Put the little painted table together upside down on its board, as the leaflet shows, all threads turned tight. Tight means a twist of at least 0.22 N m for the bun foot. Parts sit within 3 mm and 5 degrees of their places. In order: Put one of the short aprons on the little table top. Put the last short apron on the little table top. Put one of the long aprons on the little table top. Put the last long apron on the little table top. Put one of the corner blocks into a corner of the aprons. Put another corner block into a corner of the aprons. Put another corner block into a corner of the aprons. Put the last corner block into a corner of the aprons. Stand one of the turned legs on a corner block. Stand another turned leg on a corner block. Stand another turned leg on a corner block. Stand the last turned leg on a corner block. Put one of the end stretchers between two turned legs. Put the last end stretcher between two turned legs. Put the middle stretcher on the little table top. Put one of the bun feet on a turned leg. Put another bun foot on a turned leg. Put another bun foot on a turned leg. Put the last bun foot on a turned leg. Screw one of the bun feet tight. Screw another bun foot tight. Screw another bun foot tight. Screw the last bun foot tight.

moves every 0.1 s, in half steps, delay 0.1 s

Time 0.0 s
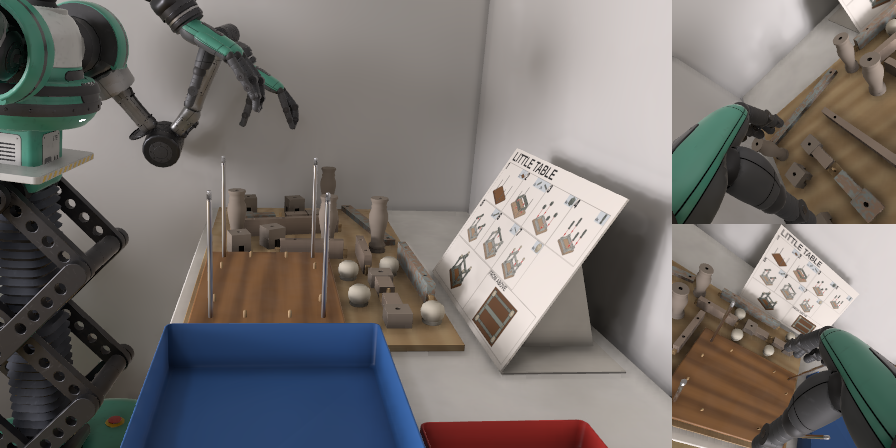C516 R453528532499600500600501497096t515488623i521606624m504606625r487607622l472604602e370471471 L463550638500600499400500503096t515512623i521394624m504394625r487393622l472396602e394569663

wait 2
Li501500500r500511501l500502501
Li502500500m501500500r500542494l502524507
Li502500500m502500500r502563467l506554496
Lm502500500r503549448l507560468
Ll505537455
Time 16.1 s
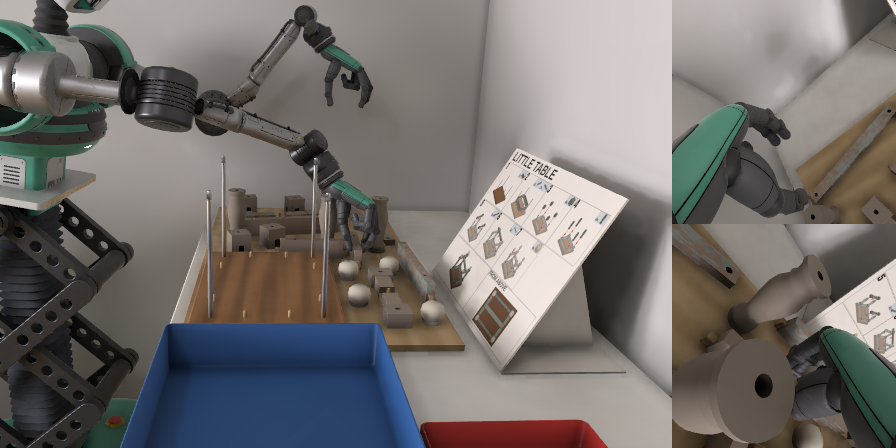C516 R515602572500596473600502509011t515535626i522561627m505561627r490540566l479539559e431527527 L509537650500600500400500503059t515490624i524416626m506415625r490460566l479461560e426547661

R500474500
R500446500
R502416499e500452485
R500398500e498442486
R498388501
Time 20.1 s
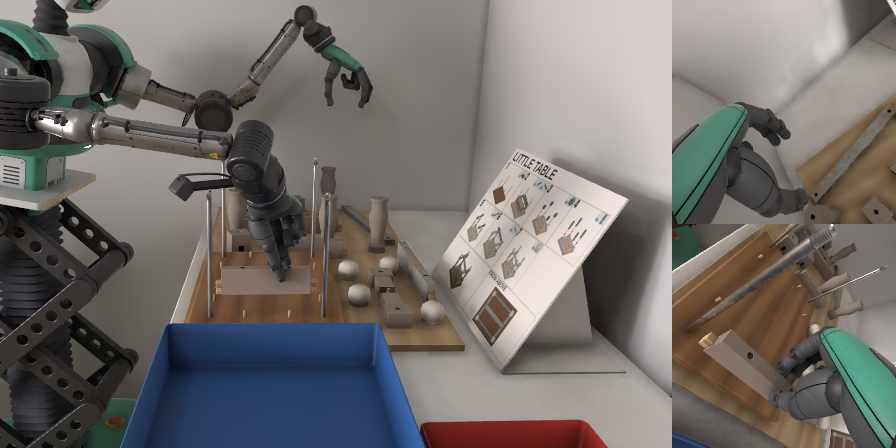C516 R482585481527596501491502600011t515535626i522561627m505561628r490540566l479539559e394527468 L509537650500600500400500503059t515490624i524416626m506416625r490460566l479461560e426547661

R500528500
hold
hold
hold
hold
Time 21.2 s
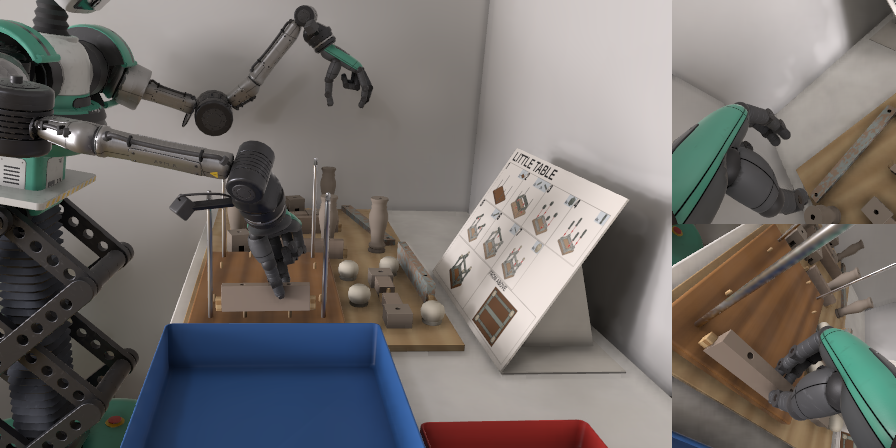C516 R482590481527596500490502599011t515535626i522561627m505561628r490540566l479539559e395529468 L509537650500600500400500503059t515490624i524416626m506416625r490460566l479461560e426547661

R501504522505498502500
R501506526506498504500
R501506526506498504500
R501504517
R498504505
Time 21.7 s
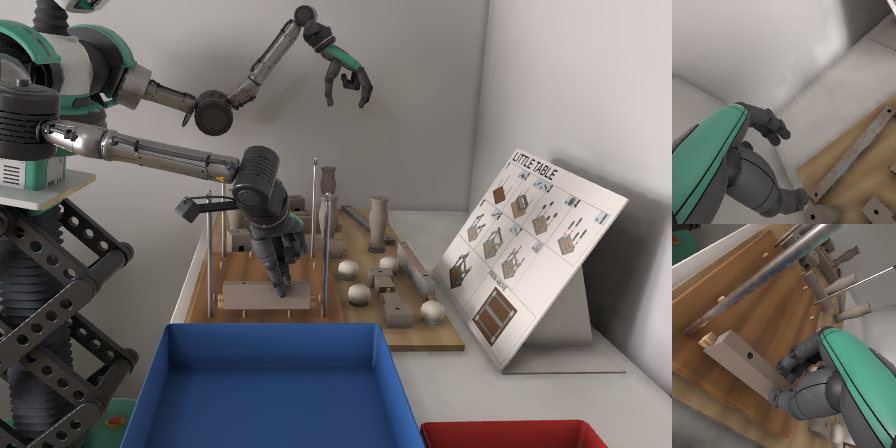C516 R483592486525597505488498599011t515535626i522561627m505561628r490540566l479539559e396530469 L509537650500600500400500503059t515490624i524416626m506415625r490460566l479461560e426547661

R498504501
R499504498
R500506500
R500508500
R500510500
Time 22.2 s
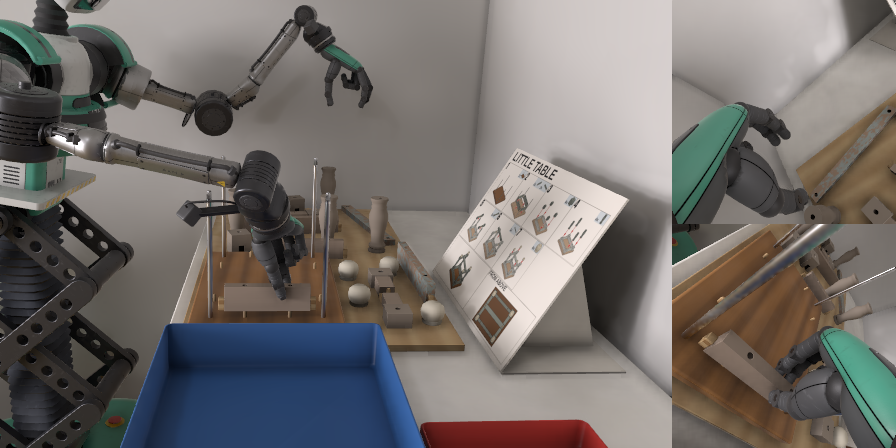C516 R483593487525597505488497599011t515535626i522561627m505561628r490540566l479539559e396531469 L509537650500600500400500503059t515490624i524416626m506415625r490460566l479461560e426547661

R500510500
R498512501
R498510501
R500506500
hold
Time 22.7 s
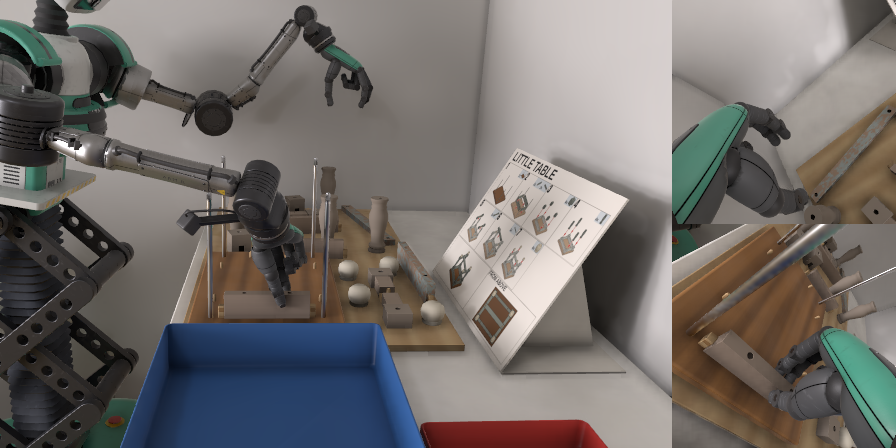C516 R482596487525597505488497599011t515535626i522561627m505561628r490540566l479539559e397532470 L509537650500600500400500503059t515490624i524416626m506415625r490460566l479461560e426547661

hold
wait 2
Rt499502499i500496499m500495498 L494510477500512500500t500494500i500505500m500506500
R500500500499498503500t501500500i500499500m500499500 L488520450500526500500t500489500i500511500m500511500
R500500500498498501500t500499500i500501500m500501500 L480532423500542500500t500488500i500512500m500512500
R499496498499500498500i499502500m500502500 L477540407500552500500t500494500i500507500m500507500
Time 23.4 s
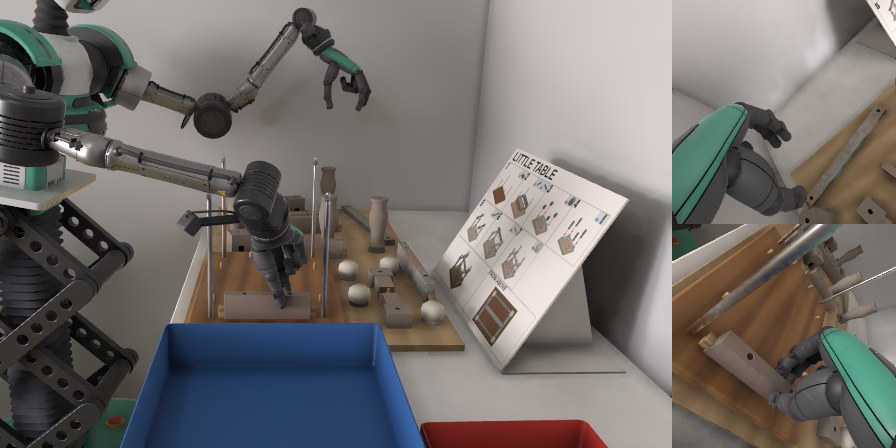C516 R483596487524597505488498599013t515533626i522561627m505561628r490540566l479539559e397532470 L508539645500600500401500512049t515485624i524421626m506421625r490460566l479461560e426549660

R495486498t500499500i499503500m500503500 L475542399500556500500t501493499i500504499m500504499r500500499l500500499
R493474499502502499500t500498500i499503500m500503500e489484490 L475542397500556500500t500501500i500503500m500502500r499500500e492522488
R492458497503512501500t500493499i500505499m500506499 L473542398498556501500t500499500i500501500m500501500e493516494
R491448495502524504500t500491498i501507498m501508498 L474544400498556501500t500490498i499506499m500506499r500500499l500500499e495510498
R495446494502538504500t500493499i502505499m501504498 L473544398498556501500t500499500i500501500m500502500r501500500l500500501e498506490
